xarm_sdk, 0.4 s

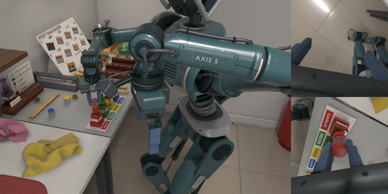R 399 -127 131, 1 -11 -99, 99 15 -1, 29. L 305 397 373, 0 0 -100, 0 -100 0, 110. Base. Camera 423 839 753, -21 -82 -53, -97 25 1
right.set_servo_cartesian([399.3, -127.2, 130.8, -179.7, 6.2, 98.8])
right.set_gripper_position(222)
left.set_servo_cartesian([304.7, 396.5, 372.7, -180.0, -0.1, 0.1])
left.set_gripper_position(850)
base.move(0.0, 0.0, 0.0)

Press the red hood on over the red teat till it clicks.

right.set_servo_cartesian([399.6, -129.4, 130.4, -179.9, 5.0, 104.1])
right.set_gripper_position(176)
left.set_servo_cartesian([304.7, 396.3, 372.7, -180.0, 0.0, 0.1])
base.move(-0.1, -0.2, 0.0)
